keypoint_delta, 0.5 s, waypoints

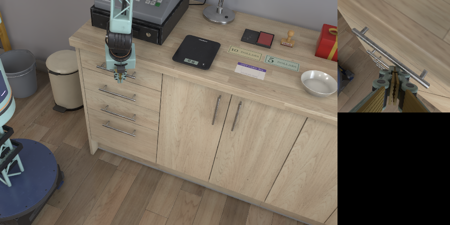R -151 1054 1237, -7 91 40, 99 1 15, 0. Camera 1844, 5 71 70, 100 -7 0

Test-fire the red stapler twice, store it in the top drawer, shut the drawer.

R494489483462500495541500507
